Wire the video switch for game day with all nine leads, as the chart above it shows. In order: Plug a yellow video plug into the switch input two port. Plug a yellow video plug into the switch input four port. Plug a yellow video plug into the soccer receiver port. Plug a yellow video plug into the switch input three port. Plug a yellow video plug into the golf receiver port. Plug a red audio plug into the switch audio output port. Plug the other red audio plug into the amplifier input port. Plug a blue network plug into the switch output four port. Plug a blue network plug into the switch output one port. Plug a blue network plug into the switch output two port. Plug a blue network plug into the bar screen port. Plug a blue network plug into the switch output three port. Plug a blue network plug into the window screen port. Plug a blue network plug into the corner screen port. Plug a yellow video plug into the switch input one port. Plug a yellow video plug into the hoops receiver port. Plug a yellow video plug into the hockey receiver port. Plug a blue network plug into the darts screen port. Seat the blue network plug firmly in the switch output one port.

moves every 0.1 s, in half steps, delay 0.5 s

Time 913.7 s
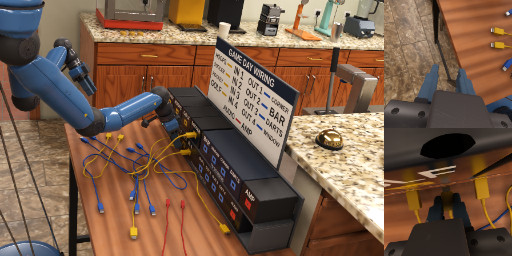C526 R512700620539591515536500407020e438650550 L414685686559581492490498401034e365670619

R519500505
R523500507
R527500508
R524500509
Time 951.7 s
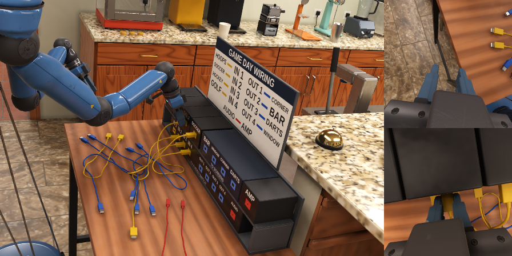C526 R513679625538592514536500407032e442644556 L414685686559581492490498401034e365670619

R485472423502476494500
R489486406503470493500
R494494399501468492500
R495496397503468493500
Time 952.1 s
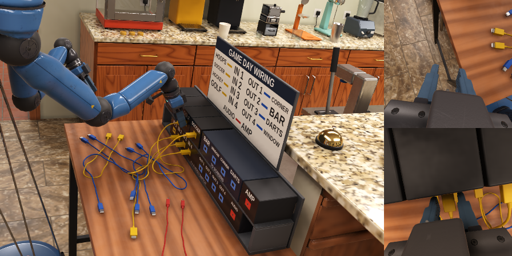C526 R512676624538591515537500407034e441645555 L414685686559581492490498401034e365670619

R495496397504466491500
R494498399504466491500
R496498400505468493500
R496498400505468493500
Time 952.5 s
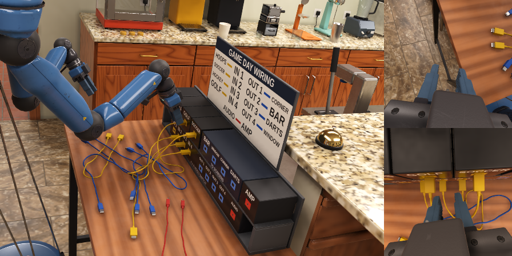C526 R509671607539589524553499415025e436656540 L414685686559581492490498401034e365670619

R494496399505466493500
R494496399507466494500
R496498400507468492500
R494498399507468494500
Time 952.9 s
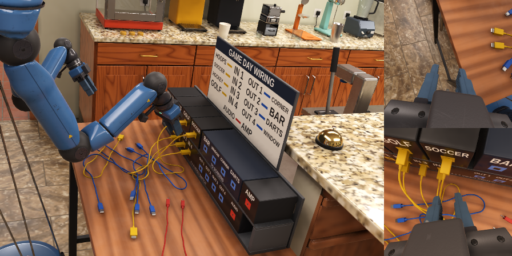C526 R508670582536585538575498434025e430664524 L414685686559581492490498401034e365670619

R493500403508468497500
R493514412506470500500
R497528426504476506500
R497536454500486511500
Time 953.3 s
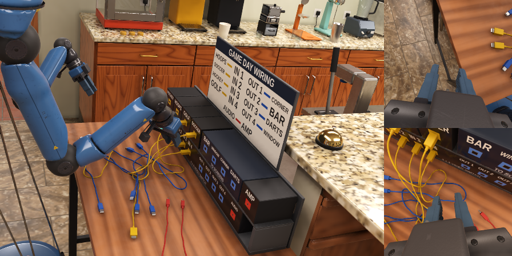C526 R507669562530582549588496452025e426667512 L414685686559581492490498401034e365670619

R497538480495494513500
R498524495
hold
hold
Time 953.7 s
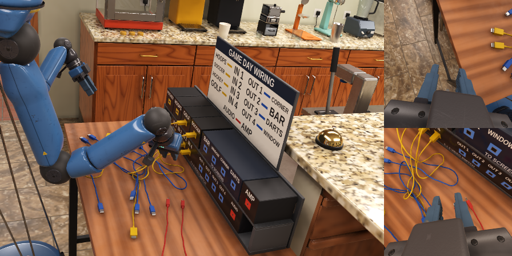C526 R505672539517578560597498476025e427667505 L414685686559581492490498401034e365670619

R500500500
hold
hold
R499494502 L500496500
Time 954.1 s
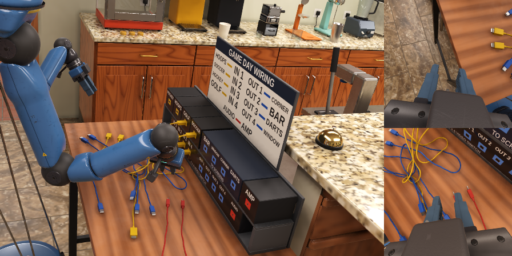C526 R505677537511580559598503478025e427667505 L414685686559581492490498401034e365670619

R499482502e502482501 L500482500e500482500
R500468500e500464500 L500466500e500464500
R501462498e500458500 L500460500e501458498
R499468497e500466500 L498468499e501466498
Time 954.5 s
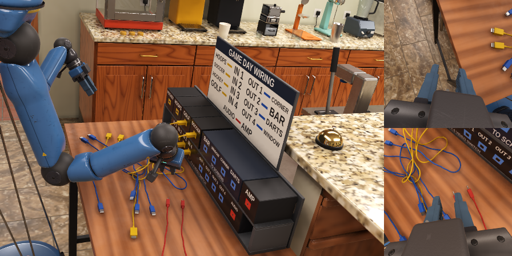C526 R505677537511580559598503478025e427667505 L414685686559581492490498401034e365670619

R498480499e500480500 L498482499e500480500
L500494500
hold
hold
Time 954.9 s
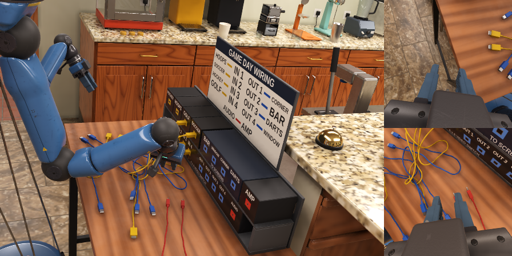C526 R505671537511580559598503478025e428661505 L414678686559581492490498401034e365664619

hold
R500500500500498500500
R503508499496494499500
R507518498489488496500
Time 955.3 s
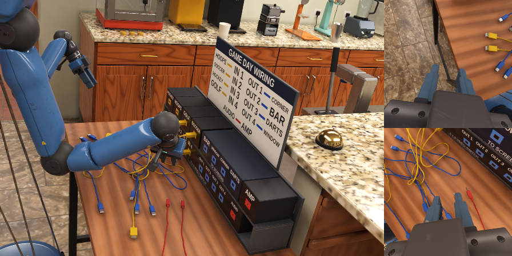C526 R505669537511580559598503478025e427658505 L414676686559581492490498401034e365661619

R510530497482482491500
R511540498478480489500
R510558497479482494500
R508574497482484497500
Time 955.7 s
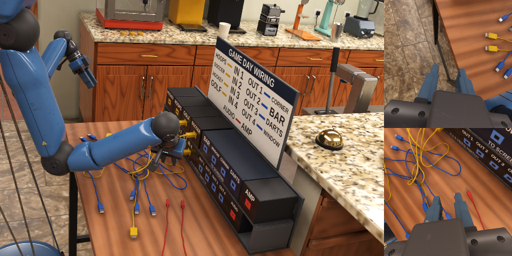C526 R505670537510581558598502480025e428658505 L414676686559581492490498401034e365661619

R504578500488490504500
R503572499491496507500
R501558498493496508500
R500544500495498507500
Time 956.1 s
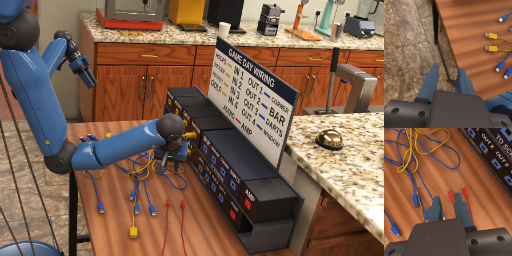C526 R507679536507588547600495494025e429658507 L414676686559581492490498401034e365661619

R500524500
hold
hold
hold
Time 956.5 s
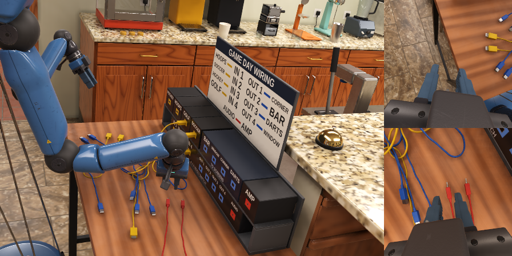C526 R508696536500592540600500501025e429658508 L414676686559581492490498401034e365661619

hold
hold
R500516504
R501534509500498500500
